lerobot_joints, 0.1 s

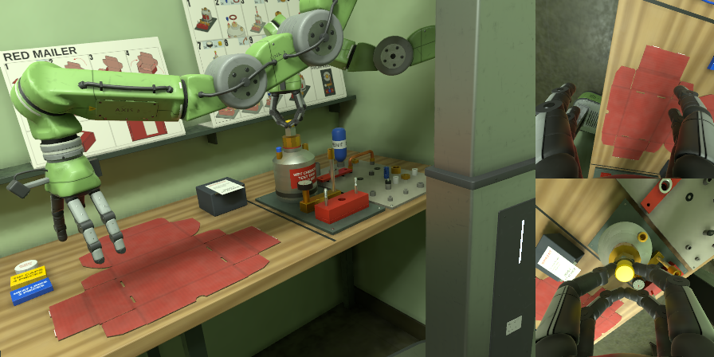R joints -50 17 47 50 118 150 -68, 410 195 239, 1 0 -100, -56 -83 0, 17, tips 19 -16 145, 18 17 146, -18 4 142, -18 -6 142. L joints 91 34 25 43 135 127 -112, 72 763 180, 0 0 -100, 92 40 0, 126, tips 18 74 147, 18 -74 147, -18 -74 147, -18 74 147. Torso joints 823. Base. Camera -633 701 458, 88 -35 -31, -41 -91 -12
{"right_j1.pos": -49.9, "right_j2.pos": 17.1, "right_j3.pos": 46.8, "right_j4.pos": 50.1, "right_j5.pos": 117.6, "right_j6.pos": 150.5, "right_j7.pos": -68.2, "right_grip.pos": 13, "right_thumb_x.pos": 18.6, "right_thumb_y.pos": -16.2, "right_thumb_z.pos": 145.4, "right_index_x.pos": 18.4, "right_index_y.pos": 16.6, "right_index_z.pos": 145.7, "right_middle_x.pos": -18.4, "right_middle_y.pos": 4.5, "right_middle_z.pos": 141.7, "right_ring_x.pos": -18.4, "right_ring_y.pos": -6.3, "right_ring_z.pos": 142.3, "left_j1.pos": 90.8, "left_j2.pos": 34.3, "left_j3.pos": 24.6, "left_j4.pos": 42.6, "left_j5.pos": 135.0, "left_j6.pos": 126.9, "left_j7.pos": -112.5, "left_grip.pos": 100, "left_thumb_x.pos": 18.4, "left_thumb_y.pos": 74.0, "left_thumb_z.pos": 146.6, "left_index_x.pos": 18.4, "left_index_y.pos": -74.1, "left_index_z.pos": 146.5, "left_middle_x.pos": -18.4, "left_middle_y.pos": -74.1, "left_middle_z.pos": 146.5, "left_ring_x.pos": -18.4, "left_ring_y.pos": 74.1, "left_ring_z.pos": 146.5, "t1.pos": 823.2, "forward.pos": 0.0, "left.pos": 0.0, "turn_left.pos": 0.0}

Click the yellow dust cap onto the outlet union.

{"right_j1.pos": -49.9, "right_j2.pos": 17.5, "right_j3.pos": 44.5, "right_j4.pos": 50.9, "right_j5.pos": 119.3, "right_j6.pos": 148.8, "right_j7.pos": -66.7, "right_grip.pos": 1, "right_thumb_x.pos": 18.7, "right_thumb_y.pos": 9.3, "right_thumb_z.pos": 132.9, "right_index_x.pos": 18.4, "right_index_y.pos": -19.4, "right_index_z.pos": 125.2, "right_middle_x.pos": -18.4, "right_middle_y.pos": -19.1, "right_middle_z.pos": 127.2, "right_ring_x.pos": -18.4, "right_ring_y.pos": 18.2, "right_ring_z.pos": 127.3, "left_j1.pos": 90.7, "left_j2.pos": 34.8, "left_j3.pos": 24.3, "left_j4.pos": 42.3, "left_j5.pos": 135.1, "left_j6.pos": 126.6, "left_j7.pos": -112.2, "left_grip.pos": 100, "left_thumb_x.pos": 18.4, "left_thumb_y.pos": 74.0, "left_thumb_z.pos": 146.6, "left_index_x.pos": 18.4, "left_index_y.pos": -74.1, "left_index_z.pos": 146.5, "left_middle_x.pos": -18.4, "left_middle_y.pos": -74.1, "left_middle_z.pos": 146.5, "left_ring_x.pos": -18.4, "left_ring_y.pos": 74.1, "left_ring_z.pos": 146.5, "t1.pos": 822.6, "forward.pos": 0.0, "left.pos": 0.0, "turn_left.pos": 0.0}
